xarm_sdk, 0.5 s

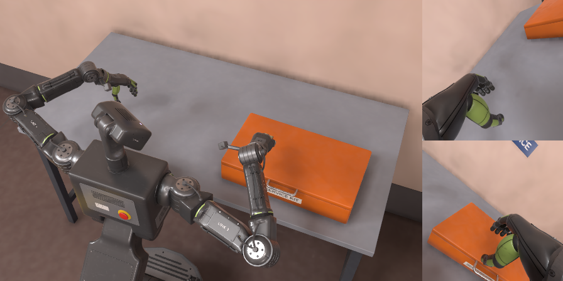R 321 -375 262, 26 1 -96, 96 2 26, 60, tips 15 9 125, 21 84 126, 4 84 126, -13 85 122, -28 86 109. L 474 253 190, 5 -9 -100, -86 51 -8, 60, tips 15 -9 124, 21 -84 125, 4 -84 125, -12 -84 122, -28 -87 109. Base. Camera -766 -670 1562, 62 27 -74, 38 -93 -2
right.set_servo_cartesian([321.4, -374.7, 262.2, 164.8, -0.1, 91.0])
right.set_gripper_position(527)
right.move_thumb(15.2, 9.4, 124.7)
right.move_index(21.3, 83.7, 125.6)
right.move_middle(3.8, 84.1, 125.5)
right.move_ring(-12.7, 84.8, 121.8)
right.move_little(-27.7, 86.5, 109.4)
left.set_servo_cartesian([474.0, 252.8, 190.0, -175.2, -2.9, -120.7])
left.set_gripper_position(530)
left.move_thumb(14.9, -9.2, 124.2)
left.move_index(20.9, -84.2, 125.2)
left.move_middle(3.7, -83.8, 125.1)
left.move_ring(-12.3, -84.3, 122.0)
left.move_little(-27.7, -86.7, 109.4)
base.move(0.0, 0.0, 0.0)

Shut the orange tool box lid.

finish()
